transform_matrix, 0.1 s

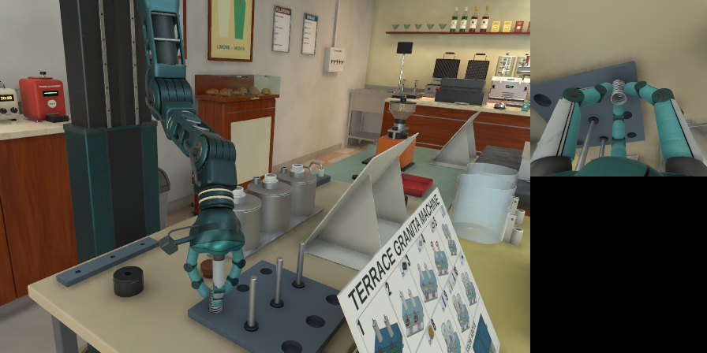R 468 -204 849, 0 0 -100, -74 67 0, 22, tips 0 -19 153, 17 10 153, -17 10 153. Base. Camera 859 -640 1246, -54 79 -29, 82 58 5
matrix: -0.673 -0.739 0.002 0.468 -0.739 0.673 -0.002 -0.204 0.000 -0.003 -1.000 0.849; gripper: 0.022; thumb: 0.000 -0.019 0.153; index: 0.017 0.010 0.153; middle: -0.017 0.010 0.153
base: 0.000 0.000 0.000

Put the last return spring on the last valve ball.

gripper: 0.006; thumb: 0.000 -0.015 0.153; index: 0.012 0.007 0.153; middle: -0.013 0.007 0.153
